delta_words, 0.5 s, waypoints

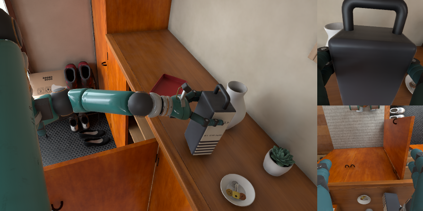R -175 365 229, 0 100 0, -39 0 92, 126, tips 0 -75 146, 12 74 147, -12 74 147. L 220 485 532, 96 19 22, 23 -1 -97, 94, tips 0 57 146, 12 -54 147, -12 -54 147. Camera 1601, 7 67 74, 99 -11 0

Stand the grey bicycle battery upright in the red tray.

R left 3 up 1 near 2 tipaway 0 L left 8 up 45 away 7 tipright 1 close 15t500473499i500522499m500523499
